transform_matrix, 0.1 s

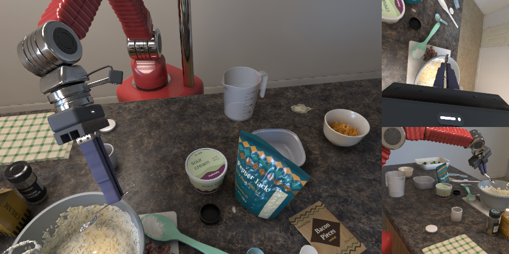R 582 536 1122, 23 61 -76, 59 54 61, 7. Camera 686 828 1547, -53 -48 -70, -64 77 -5
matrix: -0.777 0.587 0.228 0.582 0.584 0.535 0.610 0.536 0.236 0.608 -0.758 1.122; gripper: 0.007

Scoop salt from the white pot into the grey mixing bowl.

matrix: -0.712 0.655 0.253 0.587 0.612 0.403 0.681 0.536 0.344 0.640 -0.687 1.125; gripper: 0.000
